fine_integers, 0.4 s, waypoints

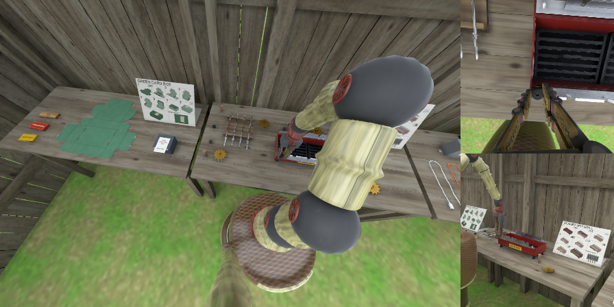R 390 -194 131, 0 0 -100, -24 -97 0, 24. Base. Camera 39 177 922, 46 -9 -88, -18 -98 0
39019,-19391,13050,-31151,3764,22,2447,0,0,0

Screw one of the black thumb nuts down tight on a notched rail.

39035,-19421,13195,-31153,3765,-96,3947,-3,1,-1
